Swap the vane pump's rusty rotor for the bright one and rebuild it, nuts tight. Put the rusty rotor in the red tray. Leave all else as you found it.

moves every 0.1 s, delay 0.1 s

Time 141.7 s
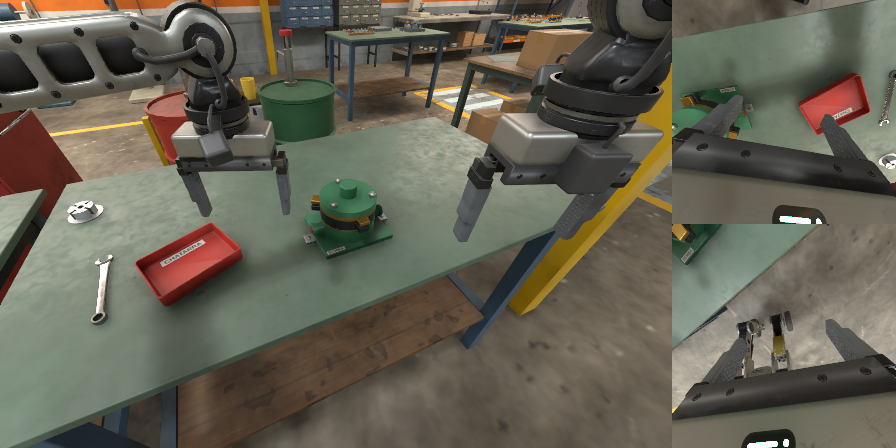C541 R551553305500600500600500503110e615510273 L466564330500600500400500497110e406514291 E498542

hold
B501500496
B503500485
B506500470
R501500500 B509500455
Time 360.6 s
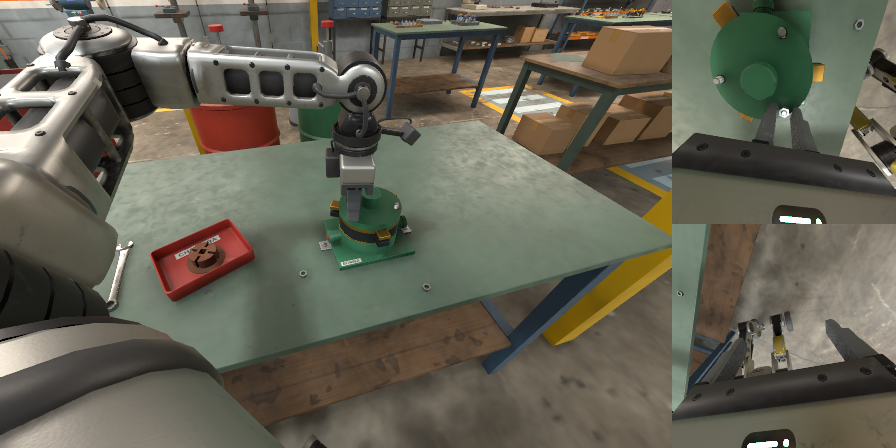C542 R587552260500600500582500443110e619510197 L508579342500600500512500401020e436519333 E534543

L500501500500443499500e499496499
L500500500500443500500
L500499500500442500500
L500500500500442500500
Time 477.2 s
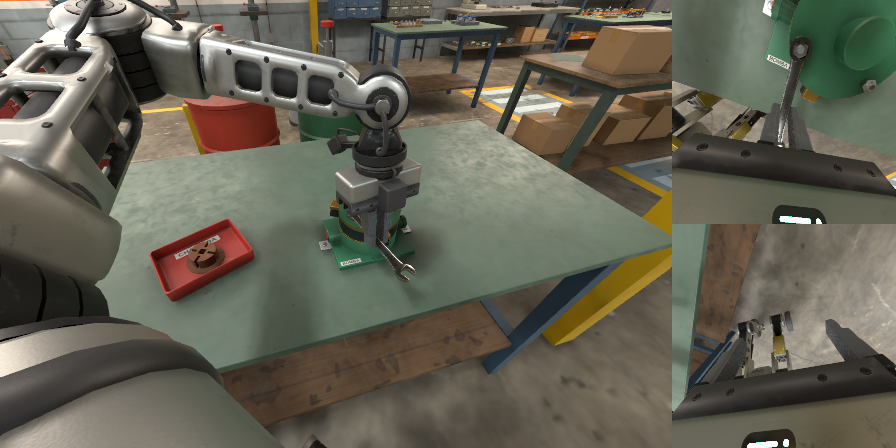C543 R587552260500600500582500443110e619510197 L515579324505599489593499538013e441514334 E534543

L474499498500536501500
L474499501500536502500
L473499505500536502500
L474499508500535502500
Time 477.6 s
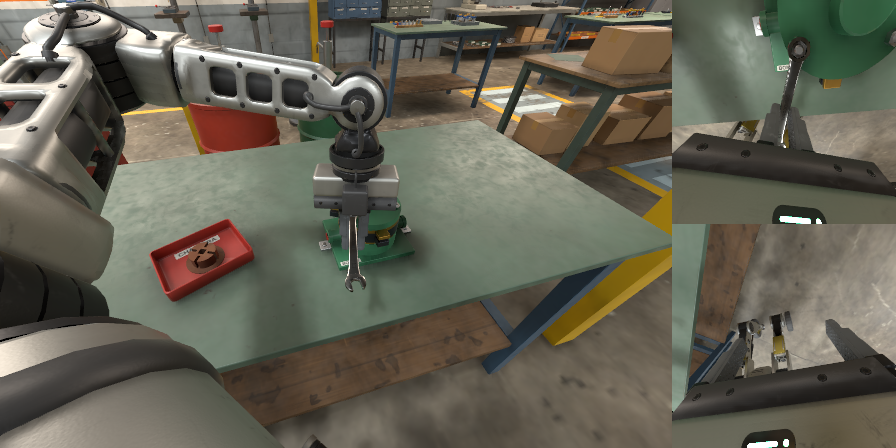C542 R587552260500600500582500443110e619510197 L506579323500599488599499487013e434517333 E534543

L475498511501534502500e489500496
L476498514501533502500e488498495
L478498517501533503500
L479498520502532503500
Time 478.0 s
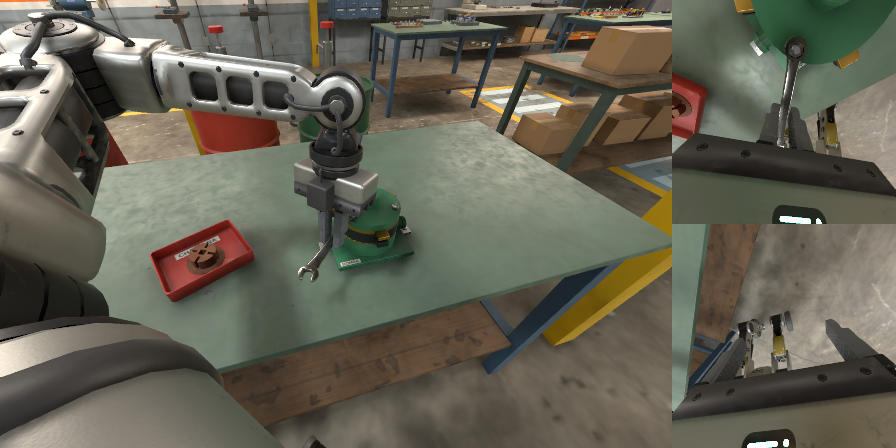C542 R587553260500600500582500443110e618510197 L497579326495599489580498441014e428518331 E534543

L481498523502531502500
L484498525502530502500
L487498527503529502500
L489498528503528502500
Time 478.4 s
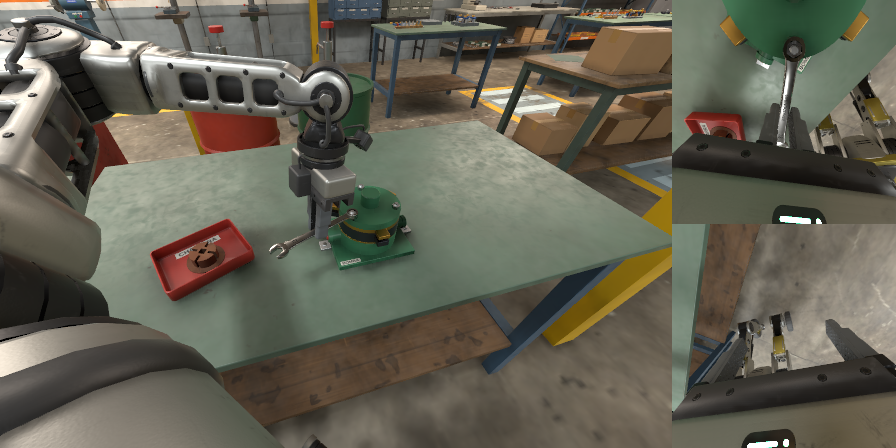C542 R587552260500600500582500443110e619510198 L492579332490599492546497411015e425519330 E534543

L492498530504527502500
L495498531504527501500e501495500
R499500502 L498497531504526500500
L500497531505525500500
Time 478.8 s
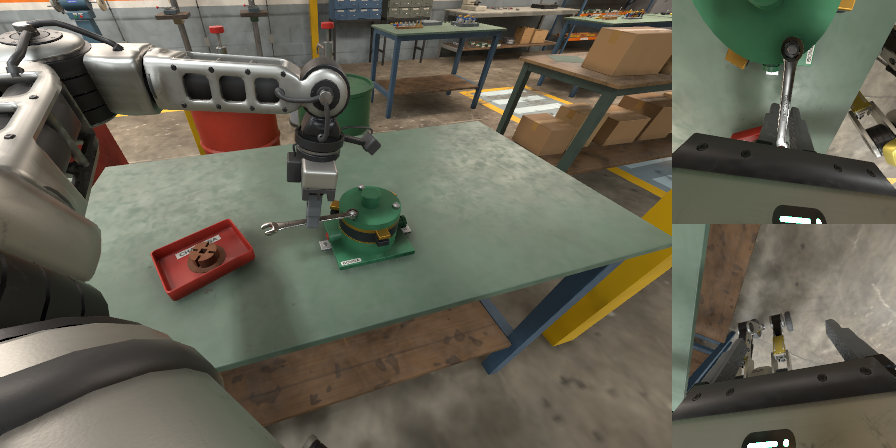C542 R587552261500600500582500443110e619510198 L489579339487599495507496400015e425520330 E534543

L503497531506524500500
L505497531506521499500
L505497526506513498500
L505497521506506498500
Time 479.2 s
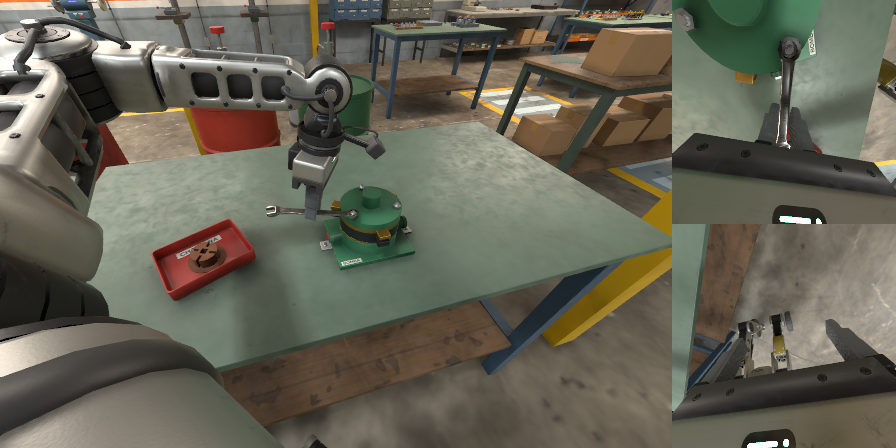C542 R587552261500600500582500443110e619510198 L490579345486599498474495404016e427520331 E534543

hold
hold
L503497513506495498500
L502498507506488498500
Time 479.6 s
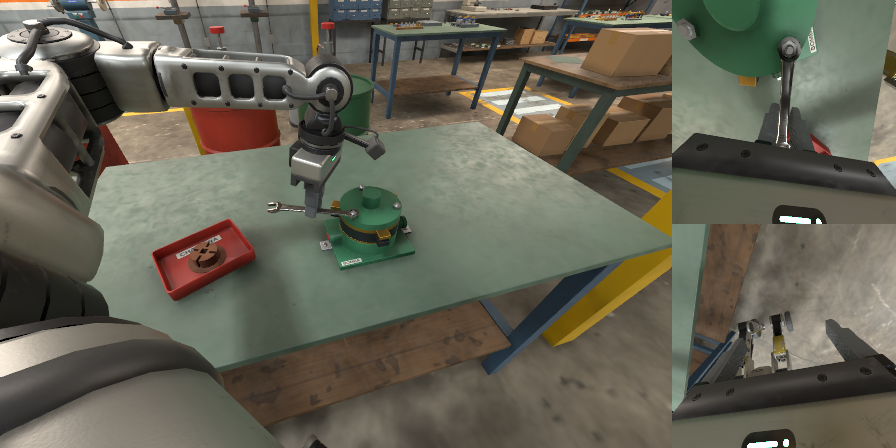C542 R587552261500600500582500443110e619510198 L490579345486599499469494405016e427520331 E534543

L501498501506486499500
L500498497504487499500
L500494496502492499500
L501490498
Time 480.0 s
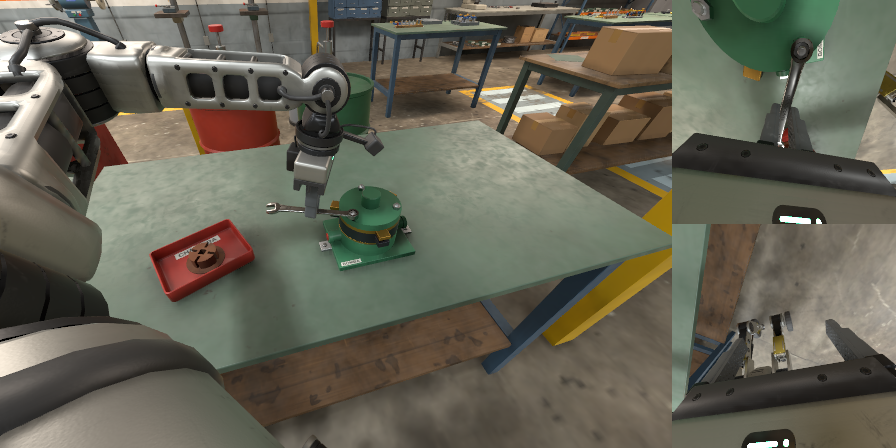C543 R587552260500600500582500443110e619509197 L489579344487599501488499401013e426520330 E534543

L501485500
L501481501
L502479502500495501500
L505481503499488502500
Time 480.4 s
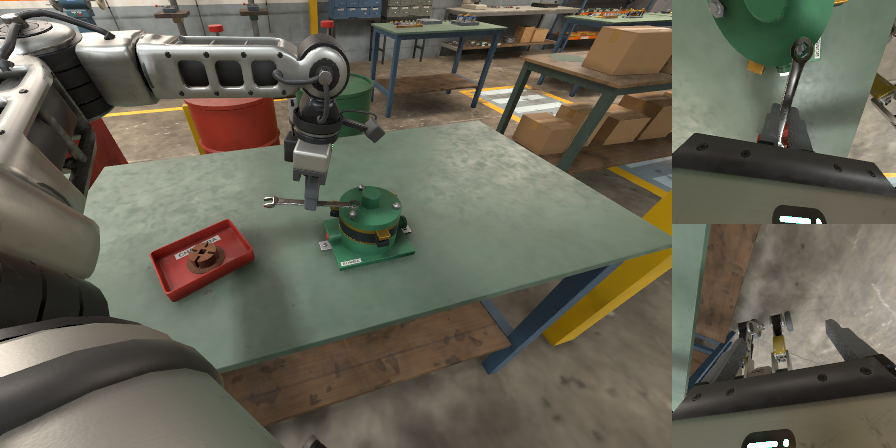C542 R587552260500600500582500443110e619510197 L489573343487599502491500400013e425518329 E534543

L510488506499477504500e518488505
L514496509498468506500
L516499510498463506500
L516501509498463505500
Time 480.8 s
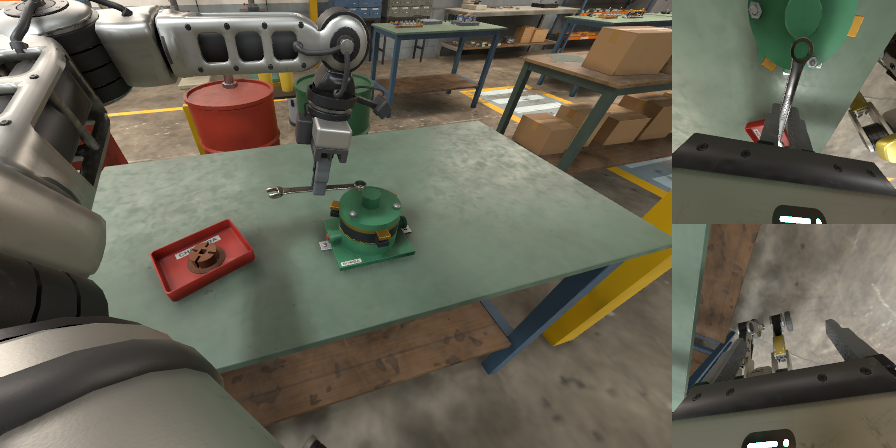C542 R587552260500600500582500443110e619510197 L493567346482598494523499403013e433514332 E534543

L513504508499469505500
L510508506499476504500
L506511503500487502500
L502513501500496500500
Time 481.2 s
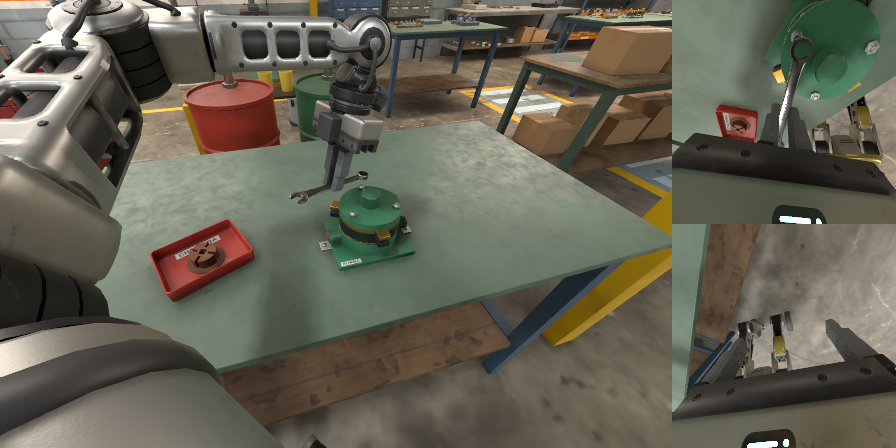C542 R587552260500600500582500443110e619510197 L499569349480597483566500425013e442514334 E534543

L500508500
L500503500500500500500
hold
hold
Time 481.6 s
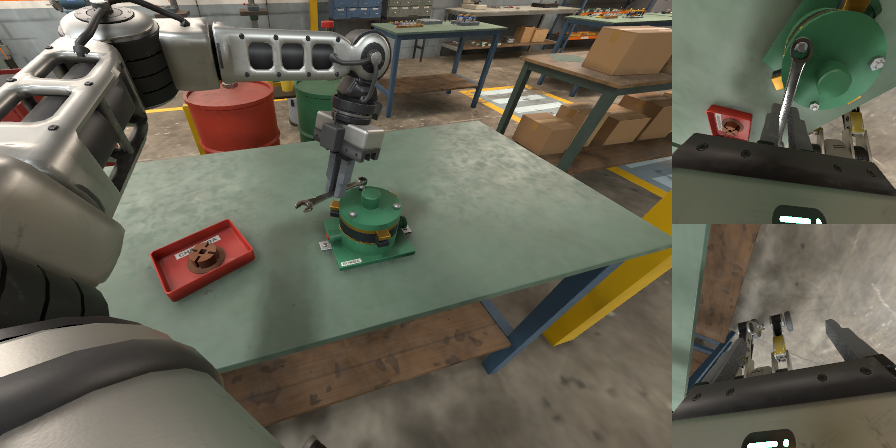C542 R587552260500600500582500443110e619510197 L500573350481596482569500427013e443516334 E534543

L500502500
L501505501
L501506501
L500504500
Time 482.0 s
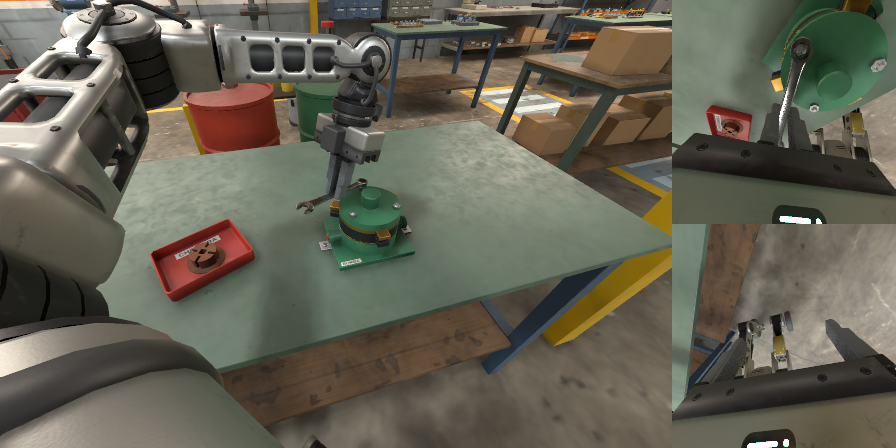C542 R587552260500600500582500443110e619510197 L500574350481596482568500427013e443516335 E534543

L499503500
L499502500
L499501499499499500500
L499501498
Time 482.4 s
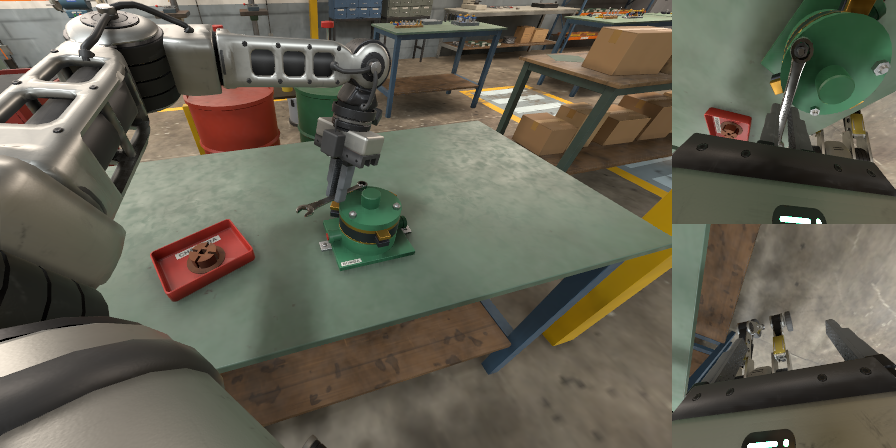C542 R587552260500600500582500443110e619510197 L500575350481597482568500427013e443517335 E534543

L500501497501498499500
L500502496503497497500
L498503499503502497500
L495502502502506497500
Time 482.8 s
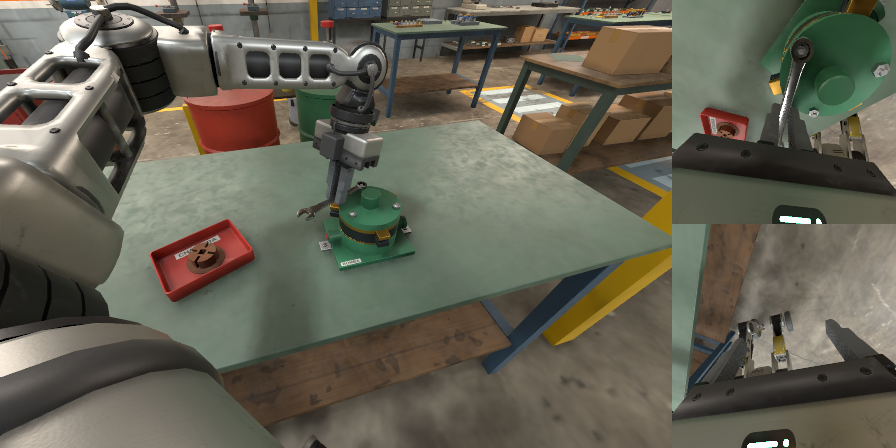C543 R587552260500600500582500443110e619510197 L500576349484597484571500429013e441517334 E534543

L496502501502505497500
L499502499503501497500
L501502497503497498500
L501502497502494498500
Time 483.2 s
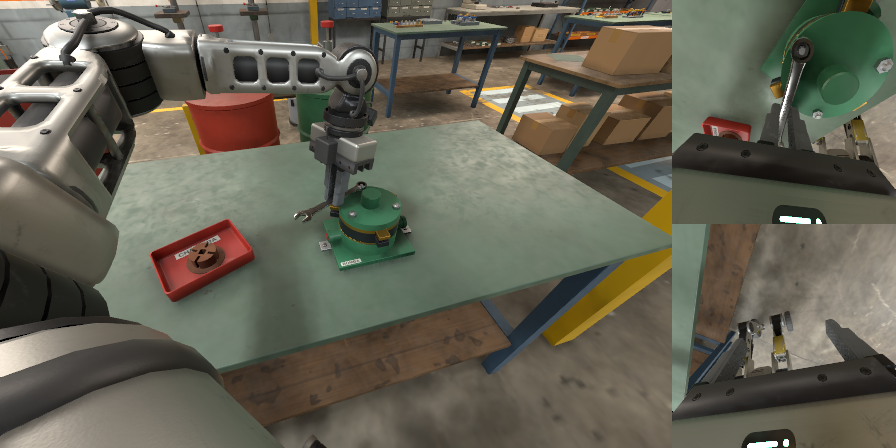C543 R587552260500600500582500443110e619510197 L499578350488599489567500426013e437518333 E534543

L501503498501497498500
L499503500500501500500
L499502501498502502500
L499501502496504504500
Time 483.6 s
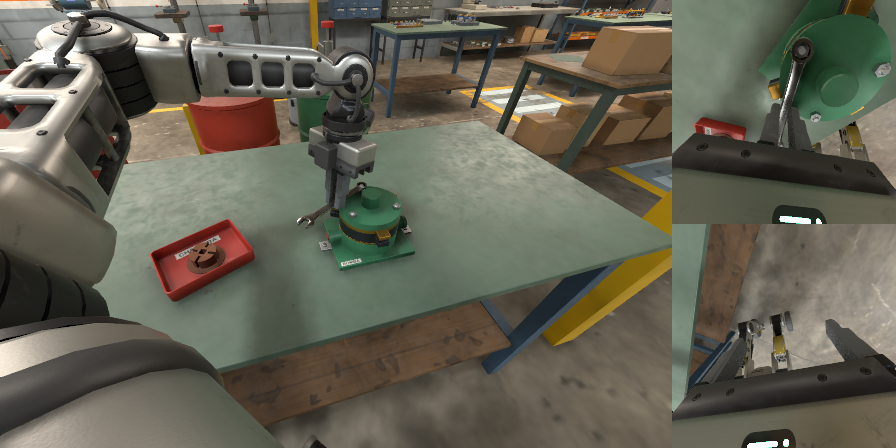C542 R587552260500600500582500443110e619510197 L500579349491599491570500428013e436518333 E534543

L494500508498516503500e505498501
L489501515500529500500e498497499
L489500520500535499500
L491499522501536500500
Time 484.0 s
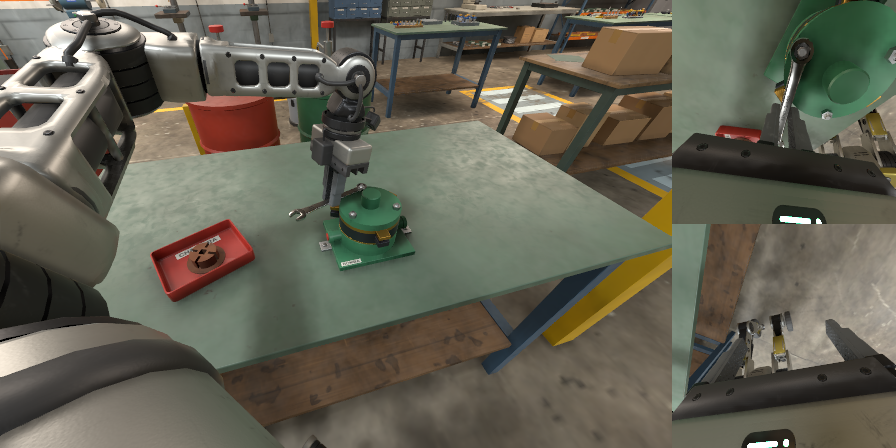C542 R587552260500600500582500443110e619510197 L497579353485599491551499414013e438518334 E534543

L495499524501536500500
L498499524501537500500
L501499524501537500500
L505499524501536500500
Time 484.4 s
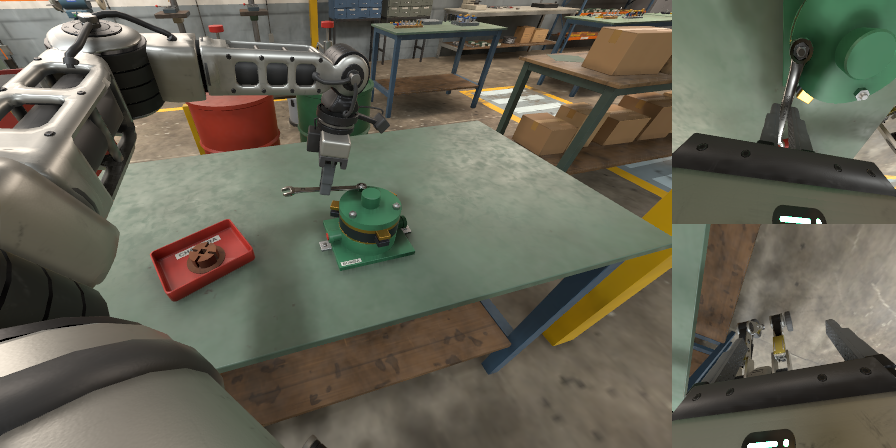C542 R587552260500600500582500443110e619510197 L495579363483599499499499400013e438519334 E534543

L508499524501536500500
L511498523501536500500
L514498522501535499500e511498502
L517498520502535499500e512497502
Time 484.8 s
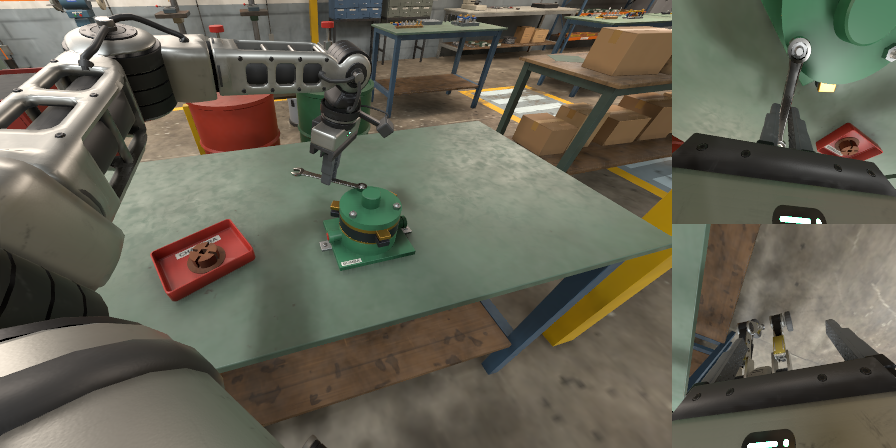C542 R587552260500600500582500443110e619510197 L497579372485599507450498414013e442519335 E534543

L520498518502535499500e511498501
L522498516502534498500
L525498514502533498500
L527498512502533497500
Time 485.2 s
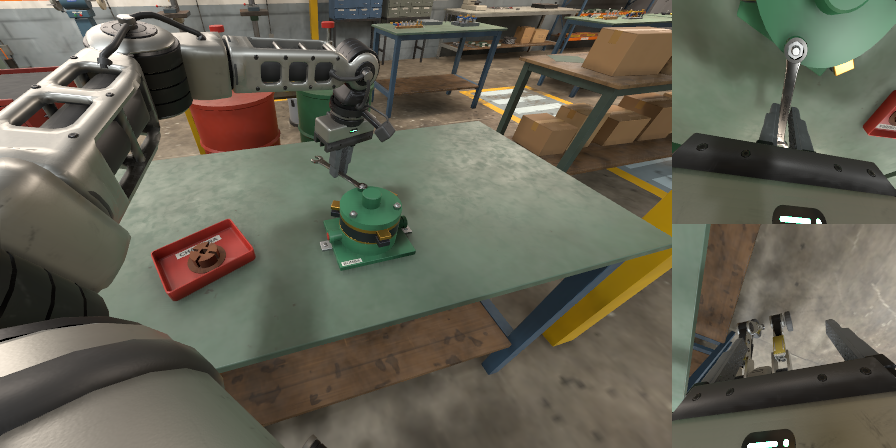C542 R587552260500600500582500443110e619510197 L502579378489599512415497447014e447519336 E534543

L529498509502533497500
L530498506501532497500
L531498502501531496500
L532498499501531495500
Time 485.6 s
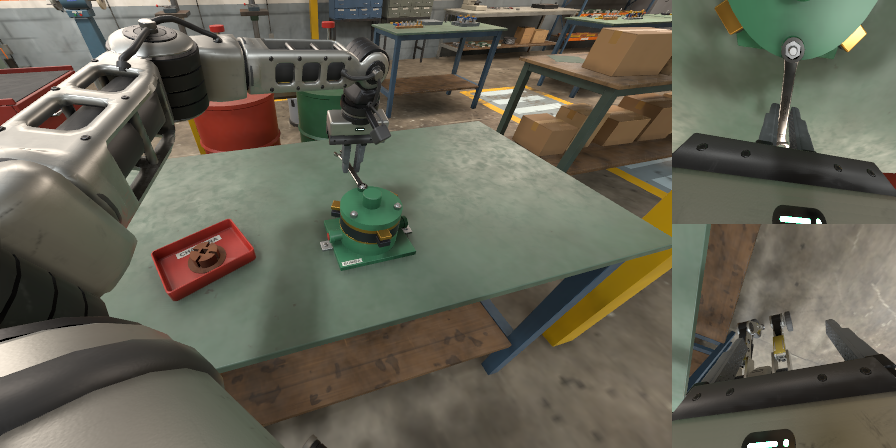C542 R587552260500600500582500443110e619510197 L510579381494599515401496488015e452520336 E534543

L532498496501530495500
R503501500 L534497493500529496500
L535497490500529496500
L534497487499529495500
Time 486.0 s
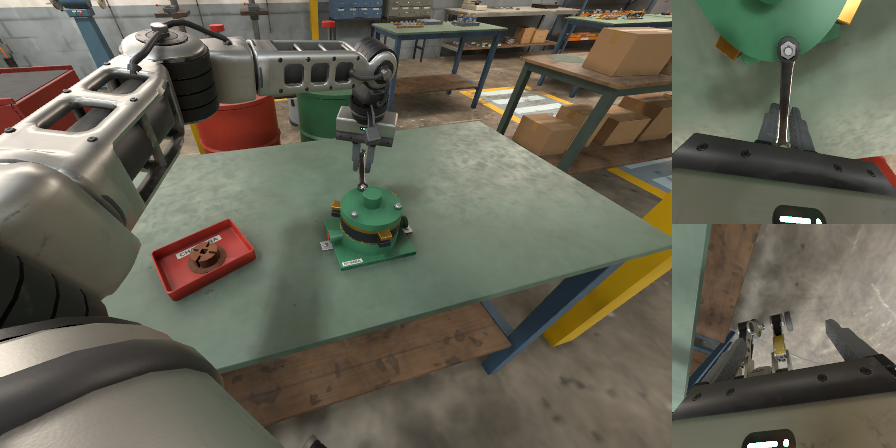C543 R587552260501600500582499443110e620510197 L516579381500599516404496526016e455521336 E534543

R502501499 L532497484499528495500
L531497482498525495500
R502501499 L528497483498518495500
hold
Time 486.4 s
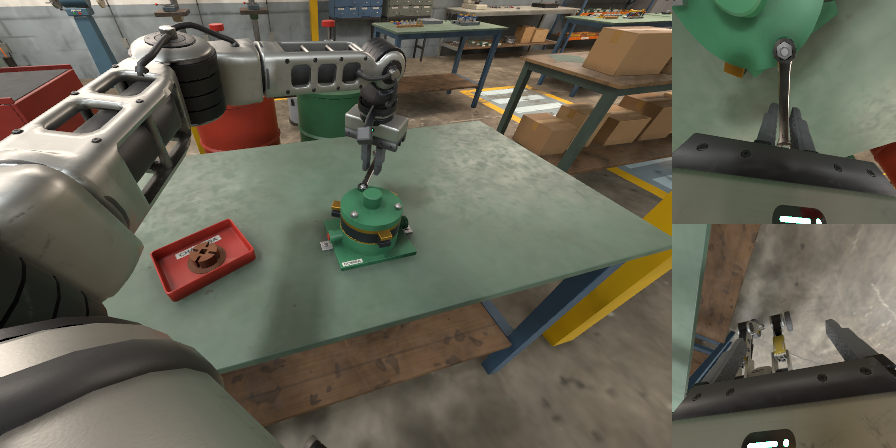C543 R587552260500600499582499443110e620510197 L521579379505599516418495557017e456521336 E534543

hold
L521497485
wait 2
L522497484497507495500
L524497483497510495500
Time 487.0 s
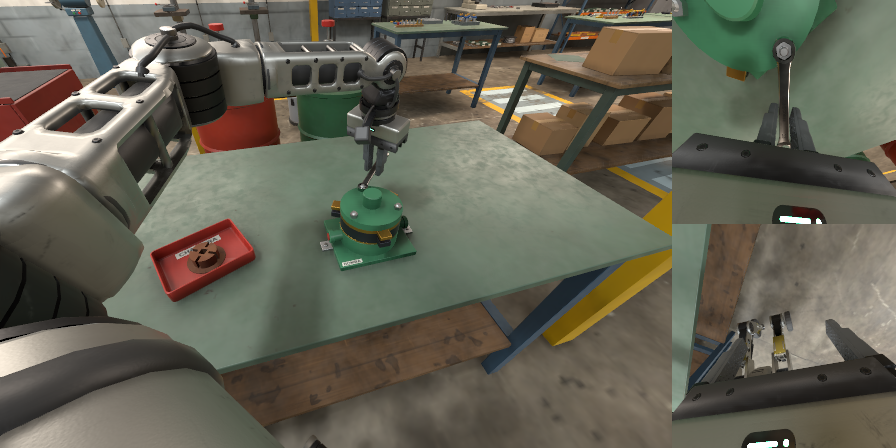C543 R587552260500600499582499443110e620510197 L522579379505599516420495560018e456521336 E534543

L525497481497512495500
L525497480497513495500
L524497479496514495500
L524497479496513495500
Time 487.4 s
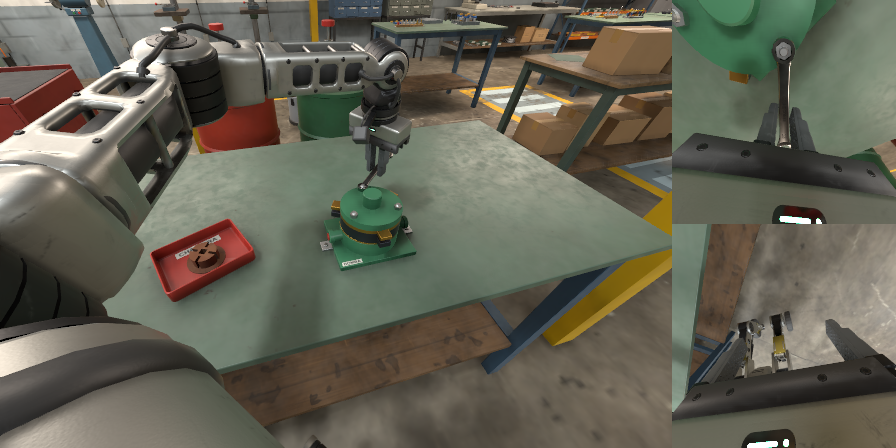C543 R587552260500600499582499443110e620509196 L523579378507599515426495567018e456522336 E534543

L523497479496511495500
Le504499500
hold
hold
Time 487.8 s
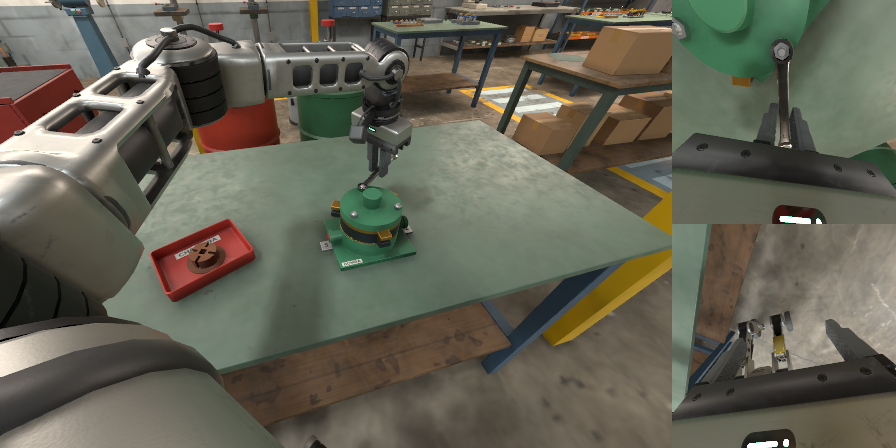C543 R587552260500600499582499443110e620509196 L524579378508599514431495573018e456522336 E534543

hold
L516497484496499496500
L512498488496492496500
L508498491497488496500
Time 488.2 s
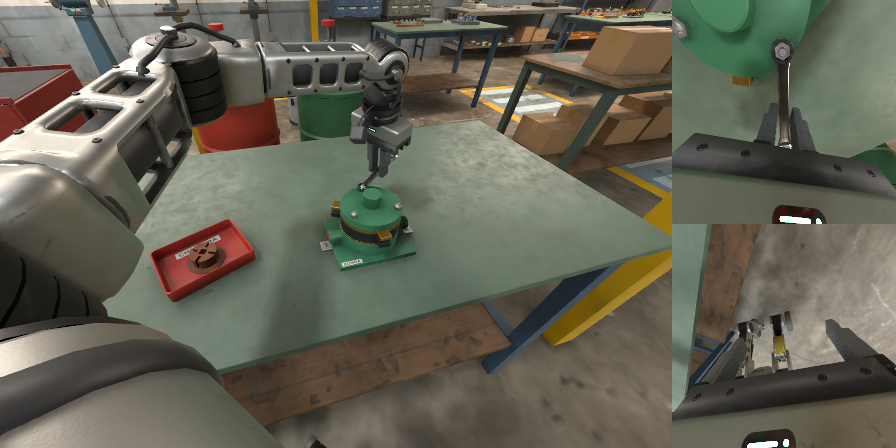C543 R587552260500600499582499443110e619510196 L524579378508599515429495570018e456521336 E534543

L504499495498487496500
L500499498498487497500
L497498501498487498500
R500500501 L496494502498491499500
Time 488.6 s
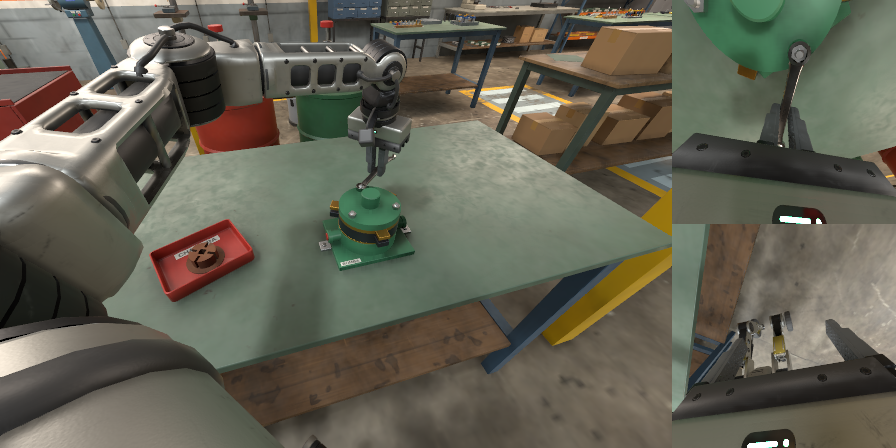C542 R587552260500600500582500443110e619510197 L523579378508599515415498553013e455521336 E534543

R499500501 L498489501499497499500
L500482500
L499477500
R501500499 L496475498500499500500
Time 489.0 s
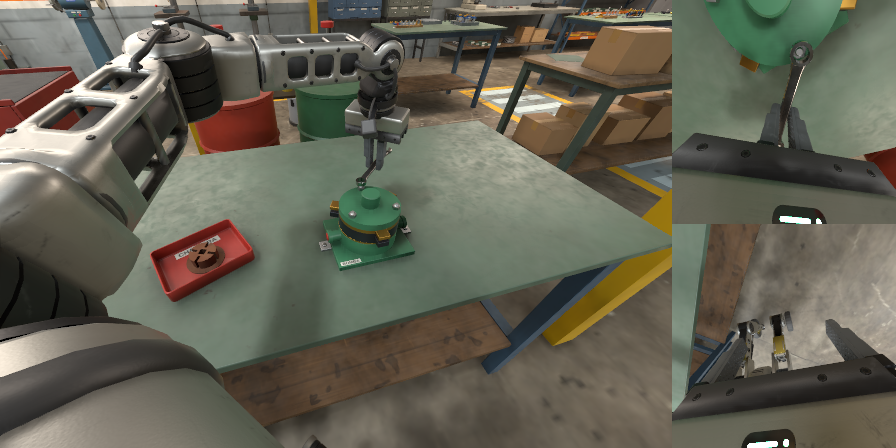C543 R586552261500600500582500443110e619510197 L522575379508599514412500547013e454520336 E534543

L489478494500498500500
L475487489499495500500
L462495485498492501500e463496495
L455498482498491501500e455497491
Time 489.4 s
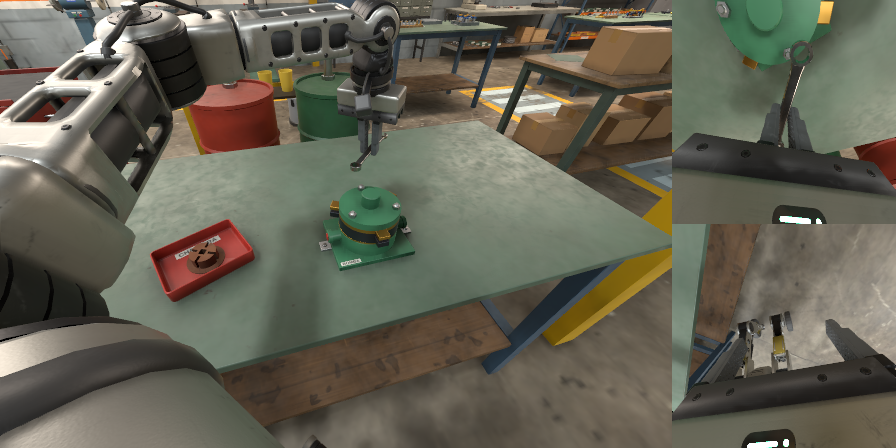C542 R587552260500600500582500443110e619510197 L516566377507599514410500543013e448516335 E534543

L452499479498491501500
L451501479498491501500
L451503480498490501500
L452507480497490500500
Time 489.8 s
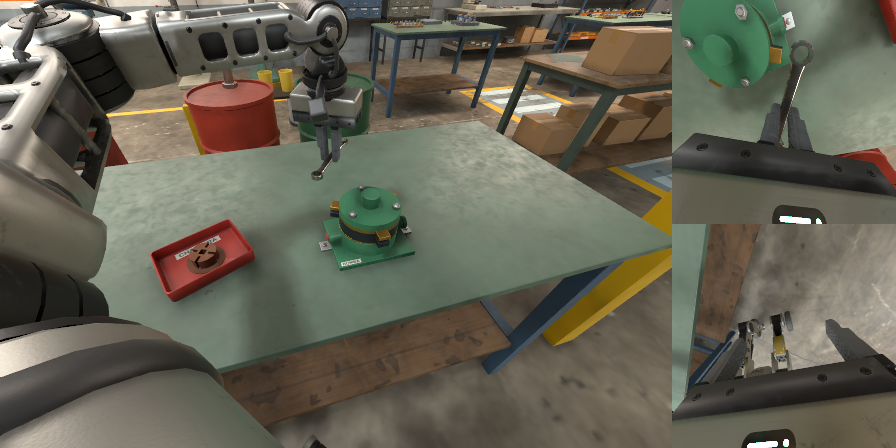C542 R587553260500600500582500443110e619510197 L495566368504599513405500530013e428517330 E534543

L452510480497490500500
L452511480498491500500
L452511480498491501500
L452512480498491501500
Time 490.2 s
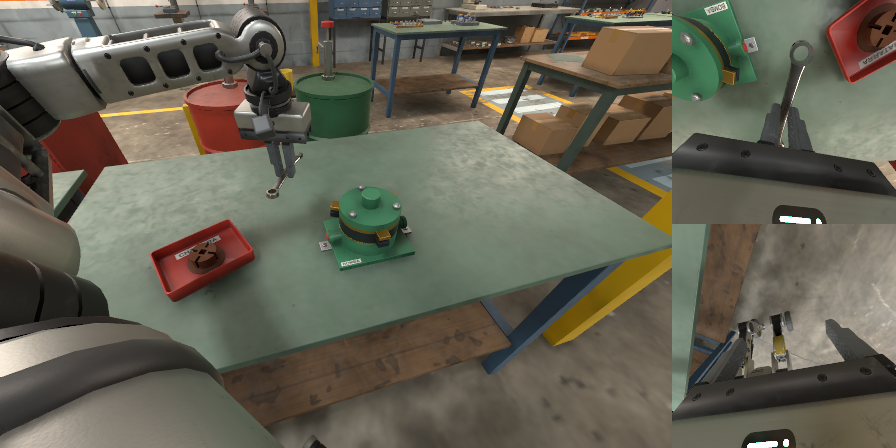C542 R587553260500600500582500443110e619510197 L474570359503599510401501516013e409523320 E534543

L453512480498490500500
L453512480498490500500
L453512480498491500500
L453512480497491500500e478520459
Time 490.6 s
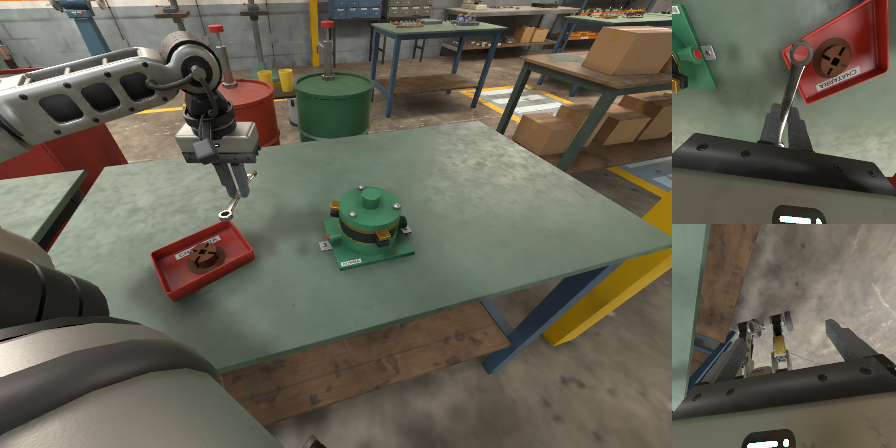C542 R587552260500600500582500443110e619510197 L453575350501600508400501501013e394530304 E534543

L453512480497491500500e482520459
L453512481498491501500e485517458
L452511480498491501500e489515458
L453511480498491500500e491509457
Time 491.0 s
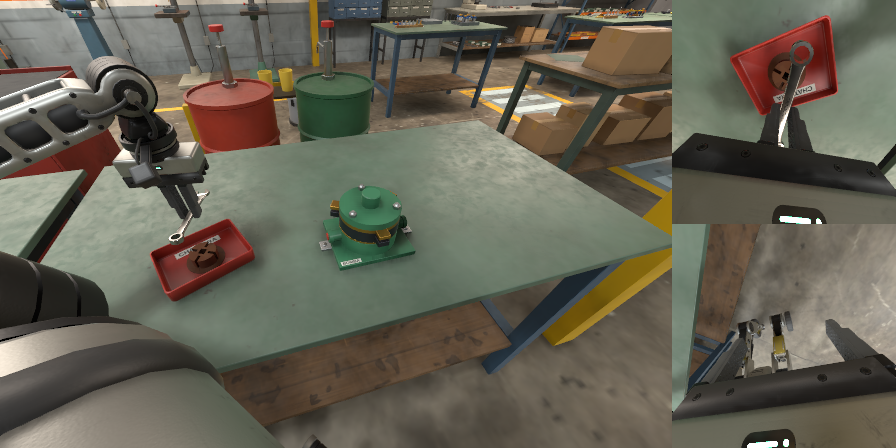C543 R587552260500600500582500443110e619510197 L432580342500600504401501487013e385538285 E534543

L453512480498490500500e492500456
L453512480498490501500e495499460
L454512481498491501500e498503464
L461512484499493500500e501504473
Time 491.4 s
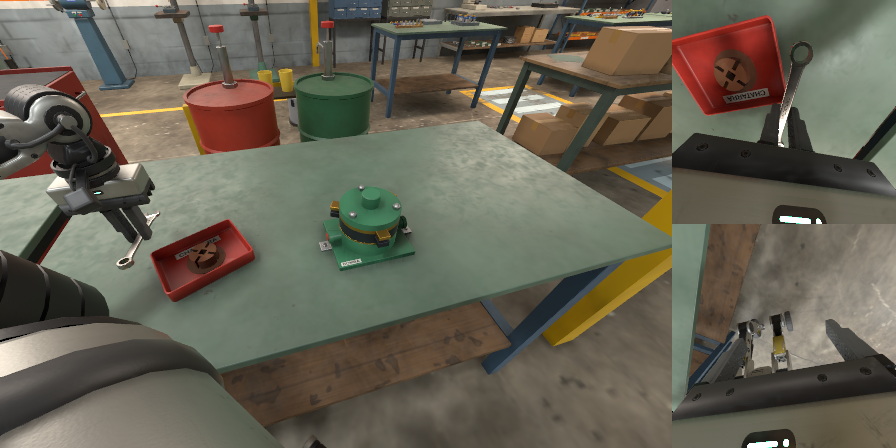C542 R587552260500600500582500443110e619510197 L411586333500600501404500473013e382541267 E534543

L471514488499494500500e501503479
L484520493e501502489
L494525497e501504495
L498521500
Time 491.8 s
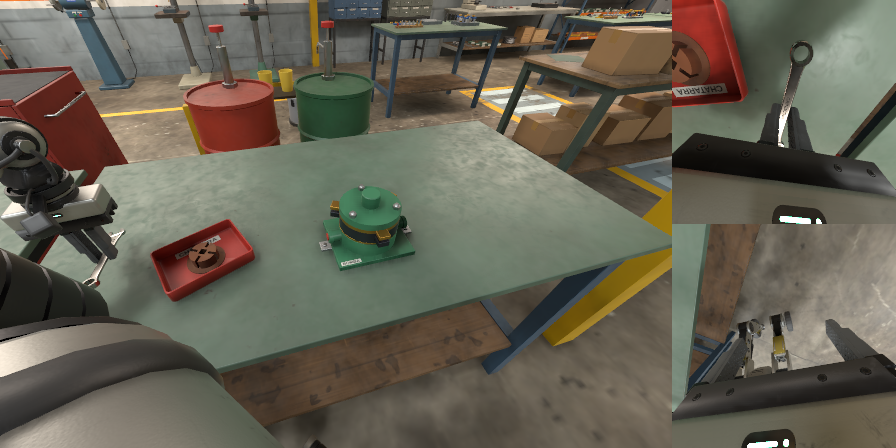C542 R587552260500600500582500443110e619510197 L397593327500600500407500464013e382542257 E534543

L500514501500499500500
L501510500
L500508500
L500508500
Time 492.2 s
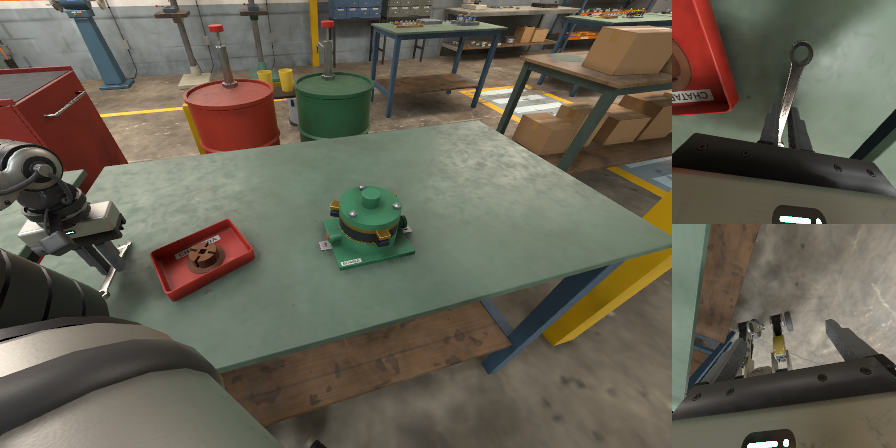C542 R587552260500600500582500443110e619510197 L397600327500600500407500464013e382543257 E534543

L500509499
L500506500
L500502500
hold
